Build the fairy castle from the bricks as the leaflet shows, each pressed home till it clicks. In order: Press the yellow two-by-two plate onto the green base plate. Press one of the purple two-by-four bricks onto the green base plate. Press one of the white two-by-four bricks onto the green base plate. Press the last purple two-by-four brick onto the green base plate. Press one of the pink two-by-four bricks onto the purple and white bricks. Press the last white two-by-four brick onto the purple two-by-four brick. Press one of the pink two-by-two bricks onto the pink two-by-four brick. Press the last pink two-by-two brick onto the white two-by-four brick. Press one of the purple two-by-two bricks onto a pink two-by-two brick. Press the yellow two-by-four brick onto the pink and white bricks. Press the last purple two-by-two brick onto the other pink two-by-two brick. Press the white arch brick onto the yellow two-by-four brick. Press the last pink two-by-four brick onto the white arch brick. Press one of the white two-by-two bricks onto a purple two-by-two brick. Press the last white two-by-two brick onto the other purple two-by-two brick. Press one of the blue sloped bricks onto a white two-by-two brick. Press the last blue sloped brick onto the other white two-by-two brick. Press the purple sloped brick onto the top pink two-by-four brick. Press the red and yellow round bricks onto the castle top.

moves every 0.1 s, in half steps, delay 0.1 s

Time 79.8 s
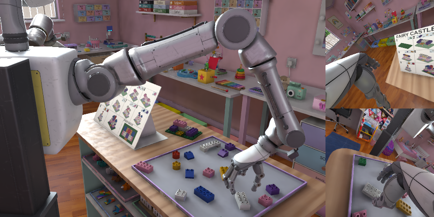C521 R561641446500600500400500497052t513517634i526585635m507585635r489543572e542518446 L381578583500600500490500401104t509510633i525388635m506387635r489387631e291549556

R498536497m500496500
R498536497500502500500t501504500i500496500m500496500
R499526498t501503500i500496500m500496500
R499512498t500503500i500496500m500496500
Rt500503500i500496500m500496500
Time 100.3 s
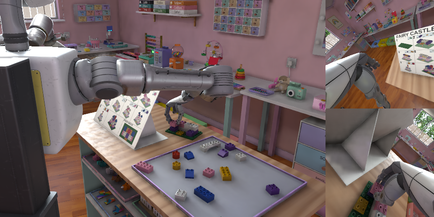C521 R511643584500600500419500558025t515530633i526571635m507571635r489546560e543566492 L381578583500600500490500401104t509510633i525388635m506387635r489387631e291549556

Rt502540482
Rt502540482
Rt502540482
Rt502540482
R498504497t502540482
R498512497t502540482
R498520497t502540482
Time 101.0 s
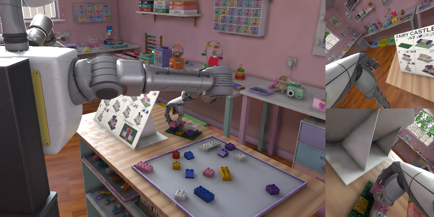C521 R511644584500600500419500558025t515530633i526571635m507571635r489546560e543567492 L381578583500600500490500401104t509510633i525388635m506387635r489387631e291549556

R499526498t501540482
R499524498t502541482i497480493m499480491
R499524496t505542481i497480493m499481492
Rt505542481
Rt505542482
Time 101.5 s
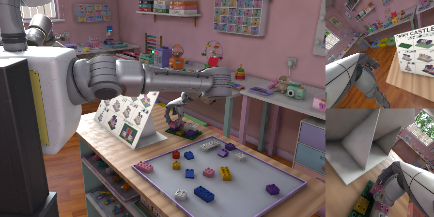C521 R510645584500600500419500558025t515529633i525570635m506570634r489546560e543568493 L380578583500600500490500401104t509510633i525388635m506387635r489387631e291549556

Rt505542482
R500516497t502522493i499490497m500490496
R500504497t500500499i500499500m500499500
R500498497t500499500i500501500m500501500
hold
R499498496t500501500i500501500m500501500
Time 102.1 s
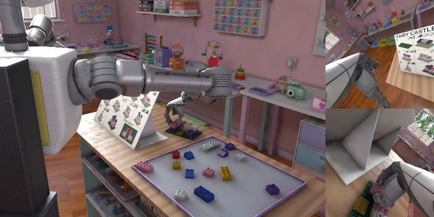C521 R510645585500600500419500558028t515526633i525571635m506571634r489546560e543568493 L380578583500600500490500401104t509510633i525388635m506387635r489387631e291549556

Rt500501500i500501500m500501500
R498492497t499496500i500505500m500505500r500500501
R499478498t499492500i500510500m500510500r500498505
R499460496t498489500i500513500m500513501r500499506
R500444487t499493500i500508500m500508501r500499506
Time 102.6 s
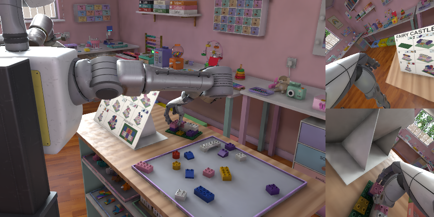C521 R511644584500600500419500558038t514523634i525577635m506577634r489546562e543566492 L381578583500600500490500401104t509510633i525388635m506387635r489387631e291549556

R506444465r500499506
R516456435500502500500
R524472409500504500500r500499503
R527484394500504500500t500501500
R528494388500504500500r500500501
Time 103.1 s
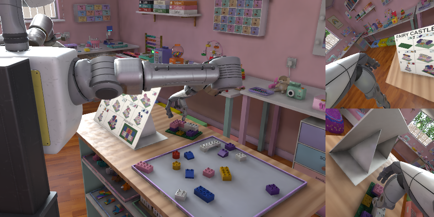C521 R514632572500600500420500559053t513516633i525585635m506585635r489544570e548555480 L381578583500600500490500401104t509510633i525388635m506387635r489387631e291549556

R529498390498504501500
R529500390498504501500
R529502390498504501500
R528504388498504501500
R529504390500504500500
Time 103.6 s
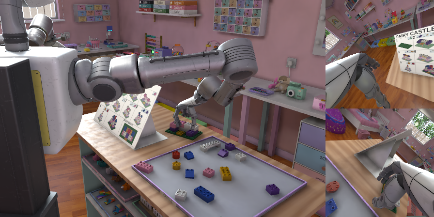C521 R522632544500600500422500562052t513517633i525585635m506585635r489544571e549539457 L381578583500600500490500401104t509510633i525388635m506387635r489387631e291549556

R529504390500504500500
R528504388500504500500
R529504390500504500500e473438471
R531504389500504500500
R528508391500504500500
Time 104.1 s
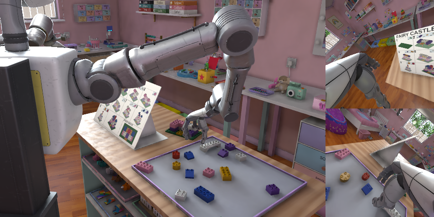C521 R530634515500600500425500566052t513517633i525585635m506585635r489544571e542517446 L381578583500600500490500401104t509510633i525388635m506387635r489387631e291549556

R527516394
R524522406499502498500
R519526423499502498500
R513522445
R508516464
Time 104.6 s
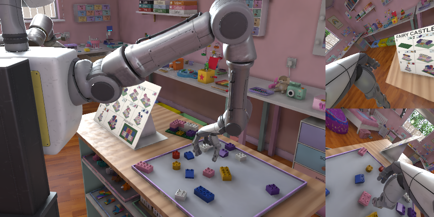C521 R538638490500600501427499568052t513517633i525585635m506585635r489544571e538511441 L381578583500600500490500401104t509510633i525388635m506387635r489387631e291549556

R503508480
R500504490
hold
R498498497500502500500
hold
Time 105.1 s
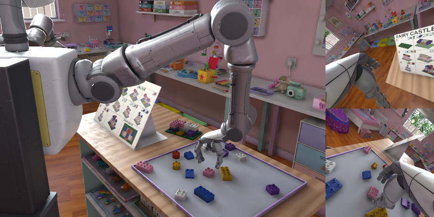C521 R539641485500600500427500568052t513517633i525585635m506585635r489544571e539512441 L381578583500600500490500401104t509510633i525388635m506387635r489387631e291549556

R497498500500500500500
hold
hold
R499512498t500503500i500497500m500497500
R499526498t501505500i500496500m500495500
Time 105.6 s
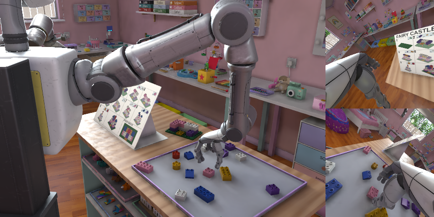C521 R539641485500600500427500568052t513517633i525585635m506585635r489544571e539512441 L381578583500600500490500401104t509510633i525388635m506387635r489387631e291549556

R500534500i500496500
R497534500t501503500i500496500m500495500
R497526500t500503500i500496500m500495500
R497514500m500495500
R499504498t500503500i500497500m500495500
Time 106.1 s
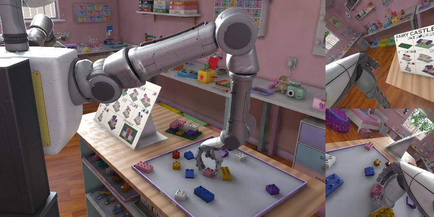C521 R539649485499600500427499568040t514522634i525579635m506578635r489544571e542519443 L381578583500600500490500401104t509510633i525388635m506387635r489387631e291549556

Rt500503500i500497500m500495500
Ri500497500m500495500
Rt500503500i500497500m500495500
Rt500503501i500497501m500495500
Rt500498501i500497501m500501500
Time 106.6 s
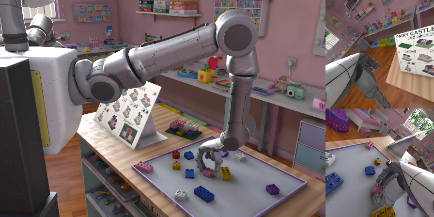C521 R539650485500600500427500568031t514525634i525574635m506571635r489544571e542519443 L381578583500600500490500401104t509510633i525388635m506387635r489387631e291549556

R498496497t500498500i500496500
R498494497i500494500
R499484498i500494500
R497474500i500495500
R498464497t501512498i500497498m500496498
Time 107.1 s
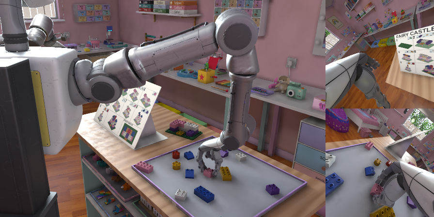C521 R539648485500600500427500568031t514523634i525568636m506572635r489544571e542518442 L381578583500600500490500401104t509510633i525388635m506387635r489387631e291549556

R498460497t503529492i498490496m500488495r500500497
R499472498t505543484i497482492m499481492
R497488500t505543482i496477491m499480491r500500497
Rt505542482i497476490r500500497
Rt505542482m500480491r500500497
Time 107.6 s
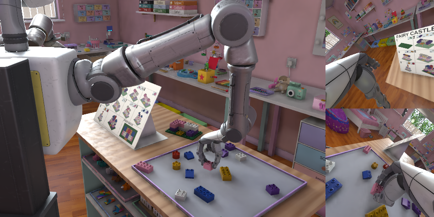C521 R539642485500600500427500568025t515527634i525569635m506569634r489544568e539513441 L380578583500600500490500401104t509510633i525388635m506387635r489387631e291549556

Rt505542482r500500497
Rt505542482i495477491r500501497
R498494501t505543482r500501497
R498484507t505543482r500501497
R495474526t505543482
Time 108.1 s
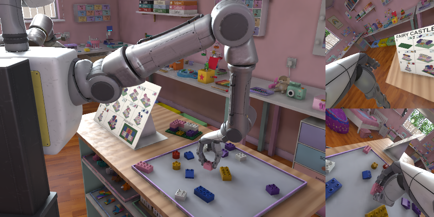C521 R539641485500600500427500568025t515527634i525568635m507569634r489544563e539513441 L381578583500600500490500401104t509510633i525388635m506387635r489387631e291549556

R490468553500498500500t505543482r500501498
R488470580500496500500t505543482
R488478597500496500500t505543482r499502499
R486486604500496500500t505543482
R487490605t505543482
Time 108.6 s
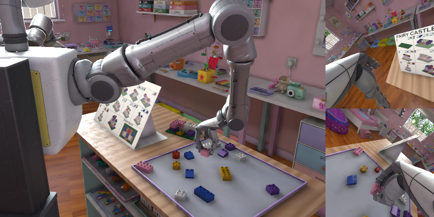C521 R537635501500600500426500567025t515527634i525568635m507569634r489546560e540513443 L380578583500600500490500401104t509510633i525388635m506387635r489387631e291549556

R487490605503496500500t505543482
R484490605503496500500t505543482
R484490605501496502500t505543482
R485490606500496500500t505543481
R485492606502496499500t505543481e521582551
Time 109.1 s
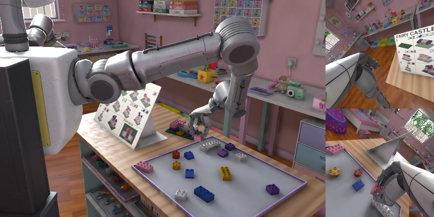C521 R534633529500600500423500564025t515527634i525568635m507569634r488547560e546528450 L381578583500600500490500401104t509510633i525388635m506387635r489387631e291549556

R486494604502496499500t505543482
R484498605t505543482
R487510598500496500500t504543482
R486516588t504543482
R489520571502496499500t504543482
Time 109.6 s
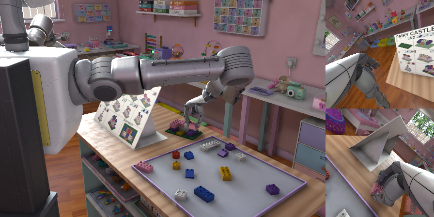C521 R531633557500600499421500561025t515527634i525568635m507569634r488547560e550549467 L381578583500600500490500401104t509510633i525388635m506387635r489387631e291549556

R492516549t504543482
R493510528t504543482
R495504514t504543482
R496502505t504543482
Rt504543482
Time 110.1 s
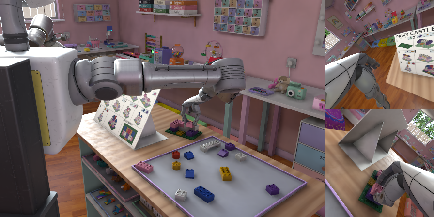C521 R529638570500600500420500559025t515527634i525568635m507569634r488547560e548557478 L381578583500600500490500401104t509510633i525388635m506387635r489387631e291549556

Rt504543482
Rt504543482
Rt504543482
Rt504543482
R498500497500502500500t504543482
R499506496500506500500t504543482
R499512496500506500500t504543482
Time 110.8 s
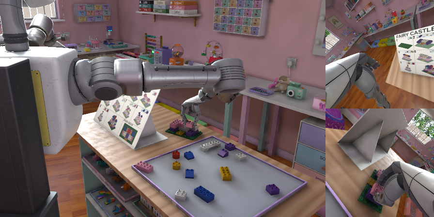C521 R529638570500600500420500560025t515527634i525568635m507569634r488547560e548558478 L381578583500600500490500401104t509510633i525388635m506387635r489387631e291549556

R499516498t504543482
R498518501t504543482
R498516501t504543482
R498512501t504543482
R500508500t504543482
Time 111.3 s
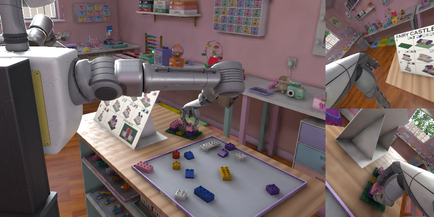C521 R529643570500600500421500562025t515527634i525568635m507569634r488547560e548560478 L381578583500600500490500401104t509510633i525388635m506387635r489387631e291549556

R499504498t504543482
Rt504543482i497478491
Rt504543481
Rt504543481
Rt504543482
R499504498t504543482
R499514498t504542482
R499522498t504543481
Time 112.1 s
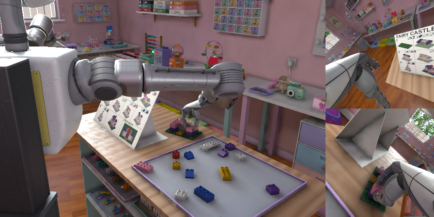C521 R529644570500600500421500562025t515527634i525568635m507569634r488547560e548561479 L381578583500600500490500401104t509510633i525388635m506387635r489387631e291549556

R499526498t504543481
R499526498t504543482
Rt505544481
R500524497t505544481m498482492
Rt505544481
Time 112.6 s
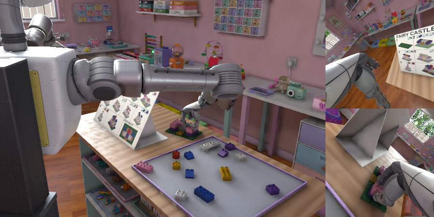C521 R529645570500600501422500562025t515526634i525567635m507568633r488547560e548563479 L380578583500600500490500401104t509510633i525388635m506387635r489387631e291549556

Rt505544481
R500516497t502524494i499489497m500491497
R500504497t500501500i501500500m501500500
R500500497t500499500i500501500m501500500
R500500497m501500500
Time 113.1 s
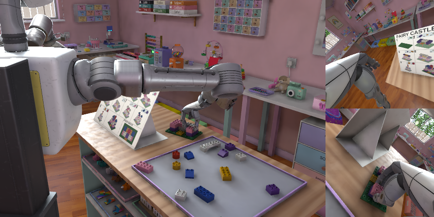C521 R529645570500600500421500562027t514525634i526568635m506569633r488547560e548562479 L380578583500600500490500401104t509510633i525388635m506387635r489387631e291550556

Rt500500499i499501500m500501500
R498498497m500501500
R498492497t499497500i500505500m500505501
R499480498t499495500i500511500m500511501r500498505
R502462496t499493500i501513500m500514501r500499505
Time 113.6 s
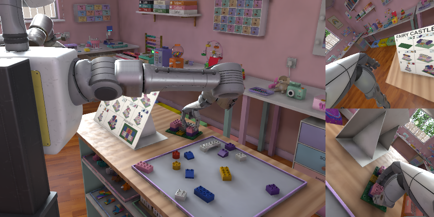C521 R529644570500600500421500562034t514522634i525572635m507573634r488547560e548562479 L381578583500600500490500401104t509510633i525388635m506387635r489387631e291549556

R506446491500502500500t499494500i501511500r501499506
R520444477500506500500t499497500r501499505
R546456458500512500500i500502500r500499505
R568472441500516500500r500498504
R579484432500520500500
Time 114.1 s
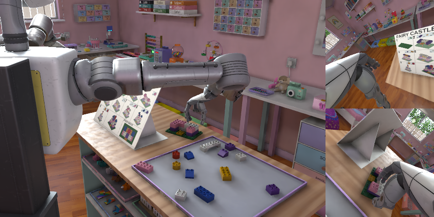C521 R537633564500600500425500567053t513516634i526585635m507585635r489544570e549553472 L381578583500600500490500401104t509510633i525388635m506387635r489387631e291549556

R583496427500520500500
R583506427500520500500
R580514430500520500500
R579522432500520500500
R570528440499518498500
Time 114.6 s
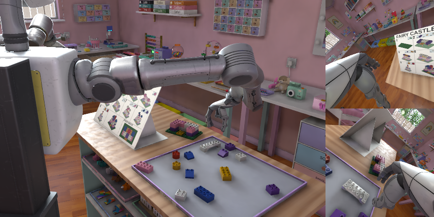C521 R558634546499600500439499579053t513516634i526585635m507585635r489543571e550544458 L381578583500600500490500401104t509510633i525388635m506387635r489387631e291549556

R555530450499514498500
R538524464499510498500
R522516476
R510506487502502499500
R504502495502502499500
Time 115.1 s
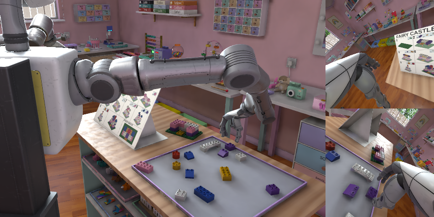C521 R570641536500600500446500584053t513516634i526585635m507585635r489543571e550545454 L381578583500600500490500401104t509510633i525388635m506387635r489387631e291549556

hold
hold
hold
R496510495t501504500i500497500m500497500
R495524494t501505500i500495500m500496500
R496534495i500495500
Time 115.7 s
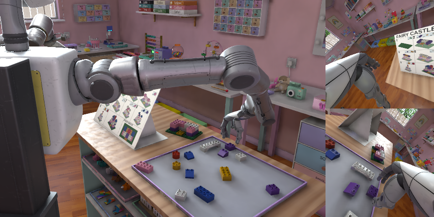C521 R571643536500600500447500585049t513518634i526583635m507584635r489543571e550546454 L381578583500600500490500401104t509510633i525388635m506387635r489387631e291549556

R498536497t501504500i500495500m500496500
R499526498i500495500m500496500
R496512498t500503500i500495500
R498502497t500503500i500495500m500496500
R498498497t500503500i500495500m500496500
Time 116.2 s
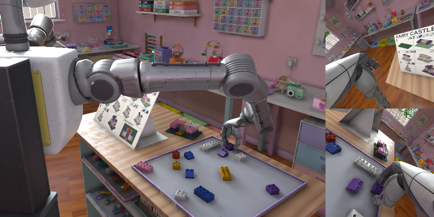C521 R570650536500600500447500585037t514523634i526575635m507578635r489543571e550551455 L381578583500600500490500401104t509510633i525388635m506387635r489387631e291549556

Rt500503500i500495500
Rt500503500i500495500m500496500
Rt500503501i500495500m500496501
Rt500499501i500501500m500496501
R499496498t500499500i500501500m500499500
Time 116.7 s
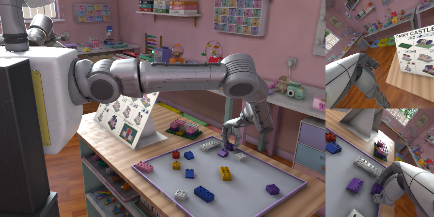C521 R571650536500600500447500585029t514525635i526570636m507572635r489543571e550551455 L381578583500600500490500401104t509510633i525388635m506387635r489387631e291549556

R499494498t502517495i499491497m500494497r500500499
R499484498t504534488i497482494m499486493r500500497
R496472498t505544481i496477491m499480491
R496462498t505542482i496477491r500500497
R498460497t505542482i497476491r500500497
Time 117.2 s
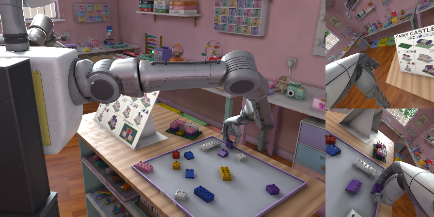C521 R570646536500600500447500585025t515529634i524570635m506570635r489543569e550549454 L381578583500600500490500401104t509510633i525388635m506387635r489387631e291549556

R499472498t505541482r500500497
Rt505541482r500500497
Rt504542481r500501497
R498498497t504542482r500501497
R496494498t504541482r500501497
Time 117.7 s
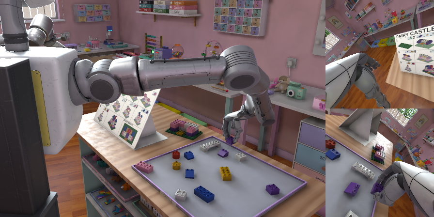C521 R571642536500600500447500585025t515529634i524570635m506570635r489544564e550545454 L381578583500600500490500401104t509510633i525388635m506387635r489387631e291549556

R494484502t504541482r500501498
R486474511500498500500t504541482
R466466528500494500500t504541482i498476491r500502499
R446464548500490500500t504541482
R431468565500486500500t504542482
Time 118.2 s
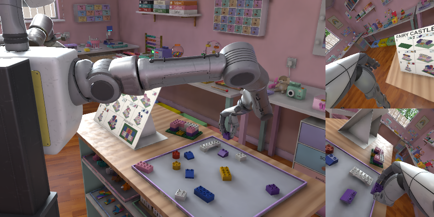C521 R566637540500600500445500583025t515528634i525569635m506570635r489546561e550543454 L381578583500600500490500401104t509510633i525388635m506387635r489387631e291549556

R422474572500486500500t503542482
R418480577500486500500t503542482
R418482577501486502500t503542482
R418484577501486502500t503542482
R418484574500484500500t503542482
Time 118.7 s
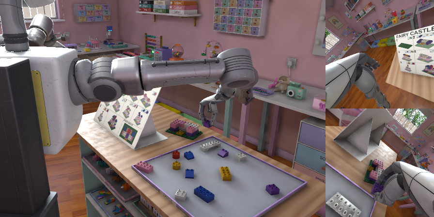C521 R546631560500600500435500576025t515528634i525569636m507570635r489547560e550548464 L381578583500600500490500401104t509510633i525388635m506387635r489387631e291549556

R418486574500484500500t503542482
R420486576501486502500t503542482i497477491
R420494576501486502500t503542482
R422502572500486500500t503542482
R433508561502488499500t503542482
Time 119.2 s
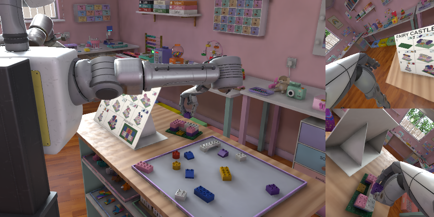C521 R525630580500600499425500566025t515528634i526569636m507570635r489547560e547556482 L381578583500600500490500401104t509510633i525388635m506387635r489387631e291549556

R448512547502492499500t503541482
R465510529502494499500t503541482
R478506517t503542482
R489504506t503542482
R496500501t503541482
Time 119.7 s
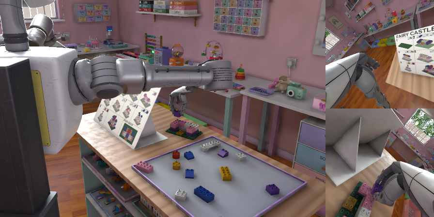C521 R515633590500600500421500561025t515528634i526569636m507570635r489547560e543562495 L381578583500600500490500401104t509510633i525388635m506387635r489387631e291549556

Rt503541482
Rt503541482
Rt502541482
Rt502541482
R498500497t502541482
R497510500t502541482e496502511
R498520501500502500500t502541482e494508512
R498522501t502541482
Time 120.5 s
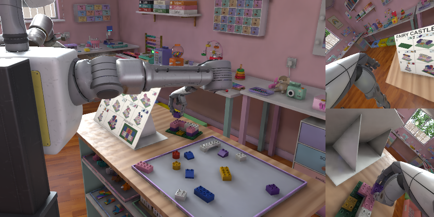C521 R515635591500600500421500561025t515528634i526569636m507570635r489547560e543562495 L381578583500600500490500401104t509510633i525388635m506387635r489387631e291549556

R499522498t502541482
R498516497t502541482
R498510497t502541482
Rt502541482
Rt502541482
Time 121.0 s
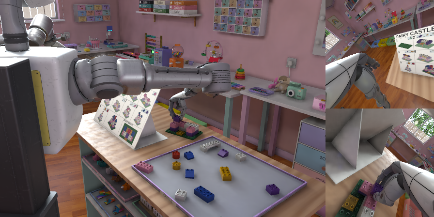C521 R515639591500600500422500562025t515528634i526569635m507570635r489547560e542564496 L381578583500600500490500401104t509510633i525388635m506387635r489387631e291549556

Rt502541482
Rt502541482
R499502498t502541482
R499510498t502541482
R498518497t502541482
R498524497t502541482
R499526498t502542482
